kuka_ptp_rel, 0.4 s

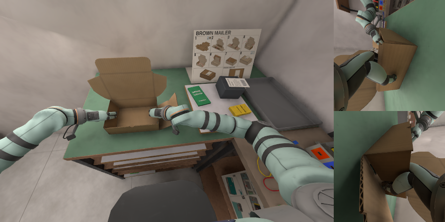R joints 52 39 -57 114 38 -61 11, 506 -14 20, 63 -5 -78, 20 98 9, 0, tips 10 31 103, 17 39 103, 1 42 106. L joints 28 64 -27 111 106 -45 -66, 498 206 40, 57 -18 -80, 6 98 -18, 17, tips 12 -27 103, 17 -57 104, 4 -57 104. Torso joints 210. Base. Head -8 44. Camera 157 -11 503, 59 -10 -80, -14 -99 2

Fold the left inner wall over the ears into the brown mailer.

R: PTP_REL {A1 0.03, A2 0.01, A3 0.00, A4 -0.08, A5 0.04, A6 0.09, A7 -0.06}
R: GRIP(0.2)
R: SET_thumb({thumb_x -1.1, thumb_y 0.3, thumb_z -0.7})
L: PTP_REL {A1 -1.59, A2 -0.97, A3 0.29, A4 -0.24, A5 -1.51, A6 1.54, A7 -2.40}
L: GRIP(0.6)
L: SET_thumb({thumb_x 1.2, thumb_y -5.9, thumb_z -1.3})
L: SET_index({index_x 0.1, index_y 5.0, index_z -0.6})
L: SET_middle({middle_x 0.0, middle_y 2.2, middle_z -0.2})
